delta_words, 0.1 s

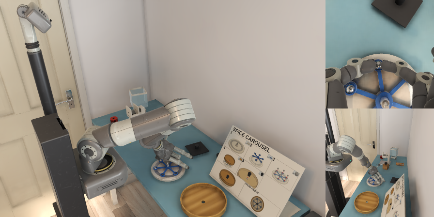R 5 1036 1331, 43 79 43, 79 -10 -60, 8, tips 0 -19 158, 30 106 170, 0 12 161, -30 106 170. Camera 1073, -3 47 88, 100 5 0

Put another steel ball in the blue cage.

R up 1 tipaway 0 close 8t500503499i500503499m500496498r500503498
